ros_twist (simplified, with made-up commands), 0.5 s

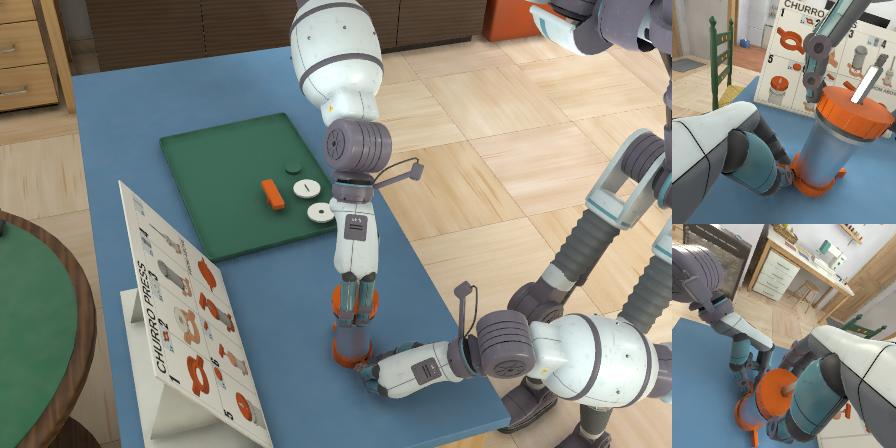R 670 -87 148, 1 -5 -100, 66 75 -3, 68, tips 20 13 153, 34 101 155, 9 101 154. L 673 -34 19, 3 -71 -70, -100 -5 0, 0, tips 21 -48 153, 25 -71 155, 8 -56 78. Base. Camera 1216 551 1065, -46 -58 -67, -80 60 3

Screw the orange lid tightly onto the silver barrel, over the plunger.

right_twist: {linear: {x: 0.003, y: -0.002, z: 0.000}, angular: {x: 0.00, y: -0.03, z: -1.26}}
right_gripper: {position: 0.053}
right_thumb: {thumb_x: 0.004, thumb_y: 0.002, thumb_z: 0.002}
right_index: {index_x: 0.000, index_y: 0.000, index_z: 0.000}
right_middle: {middle_x: 0.000, middle_y: 0.000, middle_z: 0.000}
left_twist: {linear: {x: 0.000, y: 0.000, z: 0.000}, angular: {x: 0.00, y: 0.00, z: 0.00}}
left_gripper: {position: 0.000}
left_thumb: {thumb_x: 0.000, thumb_y: 0.000, thumb_z: 0.000}
left_index: {index_x: 0.000, index_y: 0.000, index_z: 0.000}
left_middle: {middle_x: 0.000, middle_y: 0.000, middle_z: 0.000}
cmd_vel: {linear: {x: 0.000, y: 0.000}, angular: {z: 0.000}}
